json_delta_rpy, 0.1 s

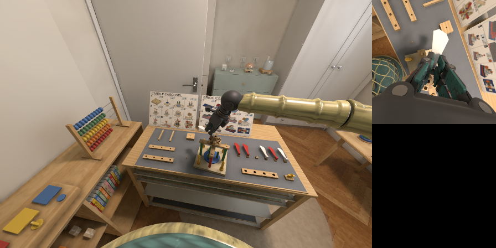R 688 43 244, 20 30 -93, 85 -53 1, 11. Base. Camera 133 24 701, 76 22 -61, 28 -96 0

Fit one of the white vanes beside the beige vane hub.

{"arm": {"position": {"x": -0.8, "y": -0.3, "z": -3.6}, "grip": 0.06}}
